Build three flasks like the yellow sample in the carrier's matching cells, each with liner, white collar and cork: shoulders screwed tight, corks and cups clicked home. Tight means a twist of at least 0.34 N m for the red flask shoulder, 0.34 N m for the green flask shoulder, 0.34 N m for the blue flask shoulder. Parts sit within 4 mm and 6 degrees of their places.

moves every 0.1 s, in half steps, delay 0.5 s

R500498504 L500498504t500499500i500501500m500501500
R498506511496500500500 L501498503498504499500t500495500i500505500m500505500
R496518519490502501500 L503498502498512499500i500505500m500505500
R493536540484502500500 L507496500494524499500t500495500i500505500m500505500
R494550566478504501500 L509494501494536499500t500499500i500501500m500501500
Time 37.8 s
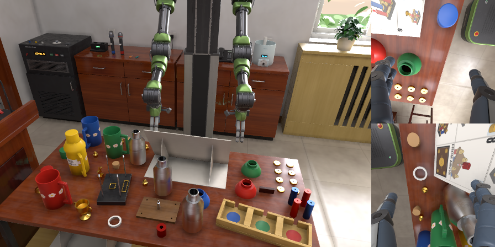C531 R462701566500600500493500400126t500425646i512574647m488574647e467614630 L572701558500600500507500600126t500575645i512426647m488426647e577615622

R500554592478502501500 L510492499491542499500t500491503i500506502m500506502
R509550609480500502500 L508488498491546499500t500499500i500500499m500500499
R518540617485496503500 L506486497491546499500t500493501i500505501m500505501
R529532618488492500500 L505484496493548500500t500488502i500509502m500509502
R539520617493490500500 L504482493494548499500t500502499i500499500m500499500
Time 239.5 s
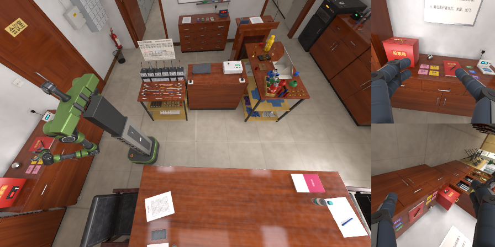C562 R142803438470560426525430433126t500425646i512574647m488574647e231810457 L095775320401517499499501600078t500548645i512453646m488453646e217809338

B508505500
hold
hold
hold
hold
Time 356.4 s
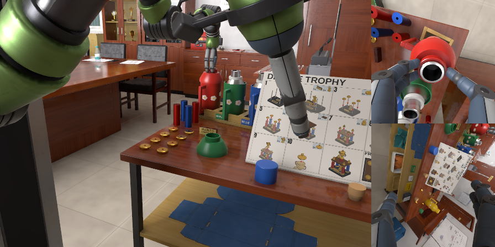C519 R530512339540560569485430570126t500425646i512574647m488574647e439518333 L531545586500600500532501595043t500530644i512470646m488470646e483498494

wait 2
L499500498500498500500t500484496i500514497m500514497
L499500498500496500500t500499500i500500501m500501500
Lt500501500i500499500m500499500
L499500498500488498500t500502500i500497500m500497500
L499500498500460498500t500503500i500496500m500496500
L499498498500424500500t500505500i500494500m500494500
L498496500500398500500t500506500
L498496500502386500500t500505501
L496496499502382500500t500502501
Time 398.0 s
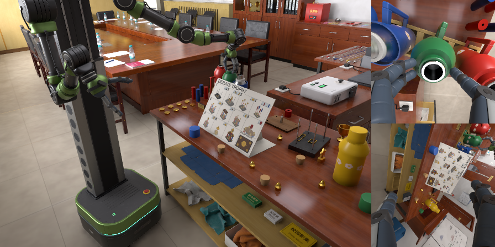C527 R433603518570560539523430567126t500425646i512574647m488574647e352610559 L571636701500600500444500583059t500539646i512462647m488463647e498567665

L496498499500494500500t500500499i500505500m500505500
Lt500499500i500501500m500501500
L496500499500506500500t500486497i500509498m500509498
L496500499499540498500t500473492i500518495m500518495
L498500499499576498500t500465486i500525492m500526492
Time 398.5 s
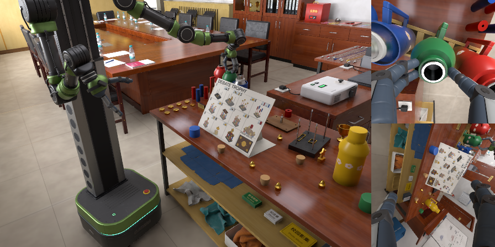C527 R433603518570560539523430567126t500425646i512574647m488574647e352610559 L571636701500600500443500582049t500533646i512468647m488468647e498567665

L498500499500604500500i500525492m500526492
L498498499500616500500i500527491m500527491
L498498499502620499500
L498498499502620499500
L498500499501620498500
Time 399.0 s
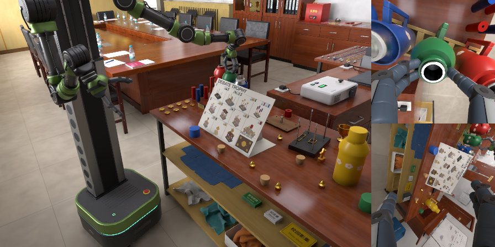C527 R433603518570560539523430567126t500425646i512574647m488574647e352610559 L571636701500600500445500583044t500531645i512470647m488470647e497568665

L498500499499620498500
L498500501499620498500
L498500501501614498500
L498498501501582498500
hold
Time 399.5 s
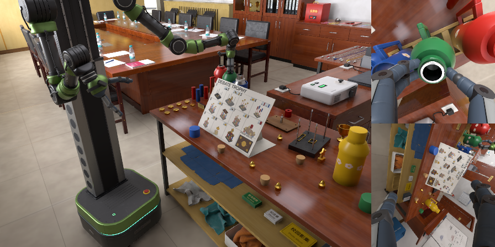C527 R433603518570560539523430567126t500425646i512574647m488574647e352610559 L571636701499600499518501598042t500529645i512470646m488470646e484584662

L498498501499516498500
hold
hold
hold
Lt500483496i500514497m500514497
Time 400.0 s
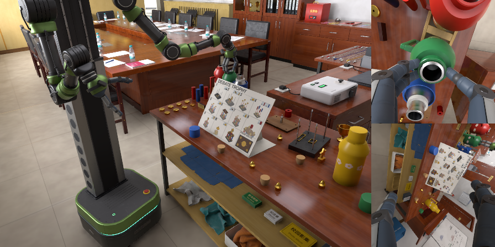C527 R433603518570560539523430567126t500425646i512574647m488574647e352610559 L571636701499600500583501556042t500529644i512470646m488470646e475591664

L496498499500498500500t500499500i500501500m500501500
L496498499500496500500t500501500i500499500m500499500
L498498499500486500500t500502500i500497500m500497500
L498498499500450500500t500503500i500496500m500496500
L498498499500410500500t500505500i500494500m500494500
L496498499500378500500t500506500
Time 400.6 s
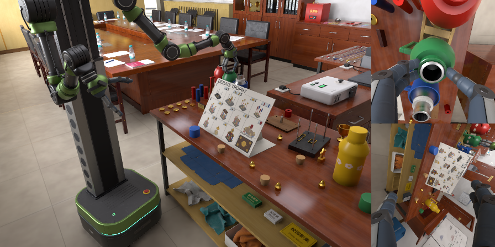C527 R433603518570560539523430567126t500425646i512574647m488574647e352610559 L571636701499600500587500550043t500530645i512470647m488470647e475591664

L496496501502362499500t500506500
L498494501502358499500t500502500
L499494502504356499500
L499494502502358501500
L497494503502364501500
